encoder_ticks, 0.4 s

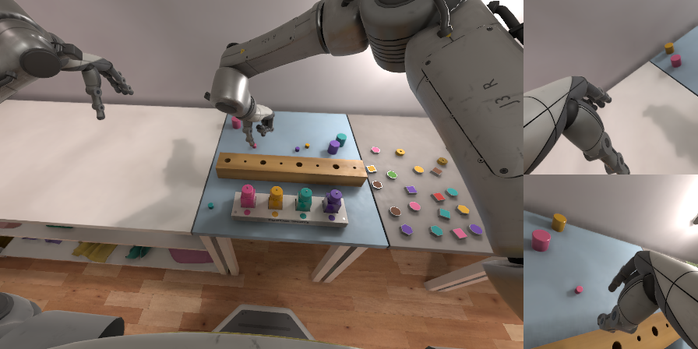R joints 111 16 -111 71 -93 74 -66, 656 61 95, 0 0 -100, 81 -59 0, 26, tips 14 22 134, 16 81 136, 6 47 80, -11 43 71. L joints 35 78 -14 118 68 -82 41, 608 441 234, 0 0 -100, -100 0 0, 104, tips 9 10 133, 25 -112 135, 6 -113 135, -11 -113 131. Torso joints 625. Base. Camera 132 9 539, 64 5 -77, 7 -100 0
3316,2225,788,2855,993,2889,1296,26,14,22,134,16,81,136,6,47,80,-11,43,71,2442,2938,1890,3395,2822,1110,2514,104,9,10,133,25,-112,135,6,-113,135,-11,-113,131,625,0,0,2048

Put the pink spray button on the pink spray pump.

3268,2244,787,2843,907,2731,1107,19,14,27,133,17,73,135,6,47,80,-11,43,71,2442,2938,1890,3395,2822,1110,2514,104,9,10,133,25,-112,135,6,-113,135,-11,-113,131,625,0,0,2048
